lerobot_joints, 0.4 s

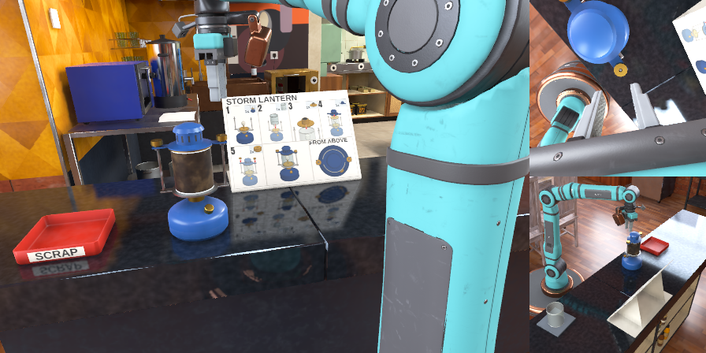R joints 3 -3 86 0 97 130, 620 -31 1122, 0 0 -100, 72 -69 0, 34. Camera -83 282 1224, 80 -48 -36, -53 -85 -3
{"j1.pos": 3.1, "j2.pos": -2.6, "j3.pos": 85.6, "j4.pos": -0.1, "j5.pos": 96.8, "j6.pos": 130.4, "grip.pos": 31}

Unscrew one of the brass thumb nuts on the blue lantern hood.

{"j1.pos": 3.2, "j2.pos": -2.7, "j3.pos": 88.5, "j4.pos": -0.1, "j5.pos": 94.0, "j6.pos": 130.3, "grip.pos": 31}
